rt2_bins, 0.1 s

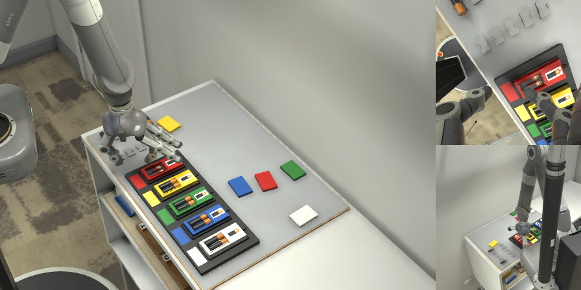R 393 33 86, 5 -1 -100, 96 -26 5, 56, tips 0 -41 176, 30 122 159, 0 39 178, -30 124 157. Base. Camera 299 -1163 1248, 19 70 -69, 96 -29 -2

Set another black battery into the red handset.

0 123 142 128 128 127 106 161 128 128 128 128 128 128 128 128 128 128 128 128 128 128 128
